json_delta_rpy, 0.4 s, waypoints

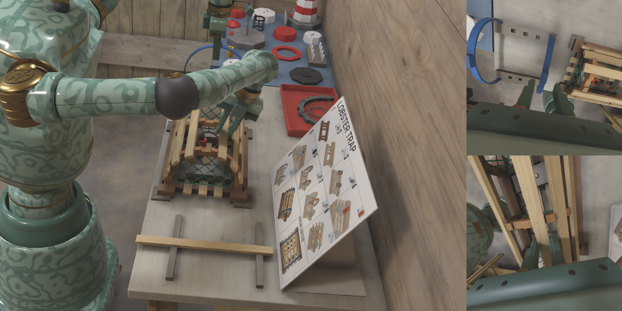R 522 -28 143, -32 0 -95, 95 0 -32, 21. L 478 271 216, 0 0 -100, 0 -100 0, 36. Base. Camera 506 -1212 956, 3 80 -60, 100 3 9

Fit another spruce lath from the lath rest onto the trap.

{"right": {"position": {"x": 0.7, "y": -0.2, "z": -3.2}, "rotation": {"roll": 0.0, "pitch": 5.2, "yaw": -0.1}, "grip": 0.00}, "left": {"position": {"x": -0.2, "y": 0.5, "z": -0.3}, "rotation": {"roll": 0.4, "pitch": 0.1, "yaw": -0.5}}}
